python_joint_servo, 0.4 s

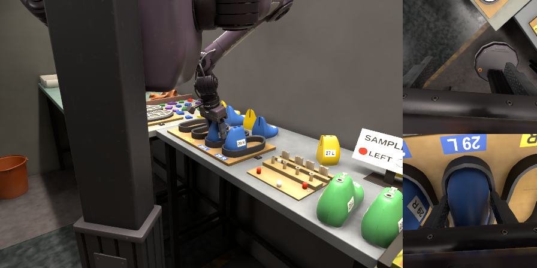R joints 98 18 -131 108 -60 -17 -142, 420 -128 56, 20 -17 -97, 65 76 0, 62. L joints 143 51 -142 98 -80 29 124, 482 359 329, 0 0 -100, 0 -100 0, 110. Torso joints 869. Base. Camera -569 -302 430, 91 22 -35, 23 -97 0
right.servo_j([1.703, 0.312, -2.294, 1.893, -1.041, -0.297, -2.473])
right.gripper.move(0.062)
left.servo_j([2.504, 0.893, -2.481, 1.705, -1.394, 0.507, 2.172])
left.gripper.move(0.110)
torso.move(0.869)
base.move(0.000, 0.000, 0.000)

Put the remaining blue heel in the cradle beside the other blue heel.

right.servo_j([1.701, 0.312, -2.295, 1.891, -1.040, -0.296, -2.474])
right.gripper.move(0.079)
left.servo_j([2.503, 0.892, -2.481, 1.704, -1.393, 0.508, 2.172])
